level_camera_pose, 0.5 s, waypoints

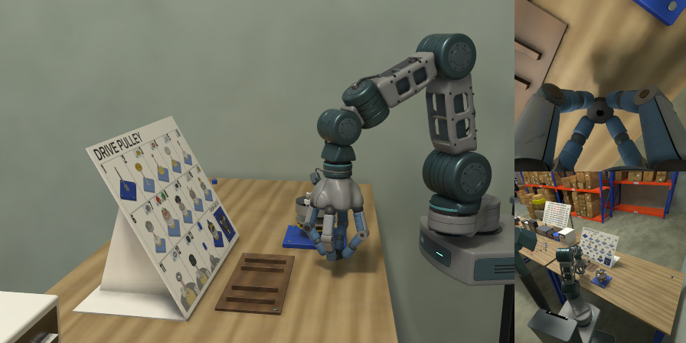R 168 423 1216, 0 100 0, 92 0 -39, 29, tips 0 -24 156, 24 0 157, 0 25 157, -25 0 157. Base. Camera 473, 0 21 98, 100 -1 0
R542606554500600500592500461029t500500500i500500500m500500500r500500500 B500500500

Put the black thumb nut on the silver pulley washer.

R541601559500600500592500461014t500513494i477500488m500478489r521500489
